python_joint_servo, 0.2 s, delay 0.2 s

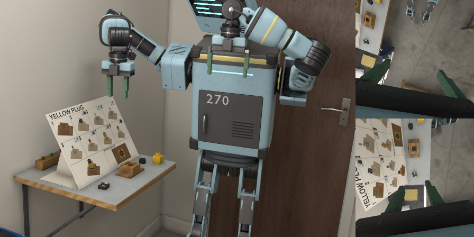R joints -12 126 29 110 -57 83 -148, 377 -368 346, -1 0 -100, -1 100 0, 48. L joints 122 13 -69 88 113 -115 85, 365 27 463, 1 0 -100, 0 100 0, 110. Torso joints 511. Base. Camera 1828 285 714, -92 -27 -27, -29 96 5
right.servo_j([-0.209, 2.194, 0.515, 1.912, -1.001, 1.453, -2.577])
right.gripper.move(0.048)
left.servo_j([2.122, 0.219, -1.202, 1.535, 1.973, -2.005, 1.479])
left.gripper.move(0.110)
torso.move(0.511)
base.move(0.000, 0.000, 0.000)

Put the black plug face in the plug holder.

right.servo_j([-0.486, 2.214, 0.478, 1.853, -1.136, 1.196, -2.614])
